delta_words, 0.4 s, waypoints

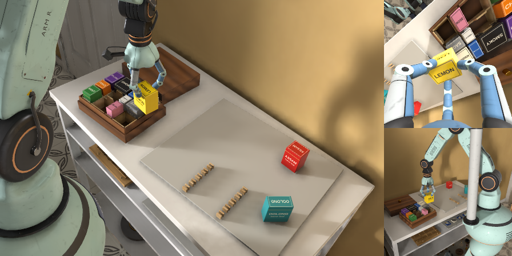R -107 656 820, 1 100 0, 32 0 95, 46, tips 0 -33 146, 24 14 145, -28 16 146. Base. Camera 824, 4 71 71, 100 -5 0

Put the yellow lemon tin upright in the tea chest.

R left 138 down 14 away 46 ccw 8 tipleft 1 close 15t500514495i492494497m513488494
